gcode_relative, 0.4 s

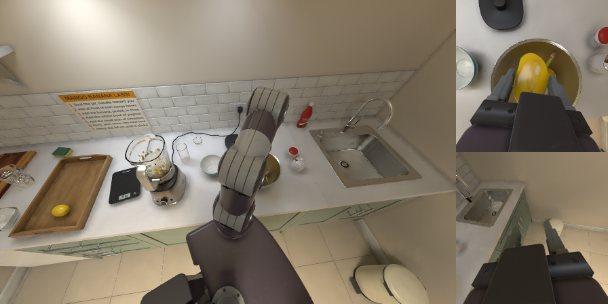R 490 -309 1300, 88 0 -47, 0 -100 0, 51. L 351 441 1098, 27 36 -89, 79 -62 -1, 70. Base. Head 62 52. Camera -23 66 1776, 29 55 -79, 88 -47 0

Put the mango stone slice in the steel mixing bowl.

T1 G91 G1 X-0.2 Y0.4 Z0.2
T2 G91 G1 X1.9 Y-13.4 Z-52.2 A-0.4 B0.2 C-2.2 S64.4
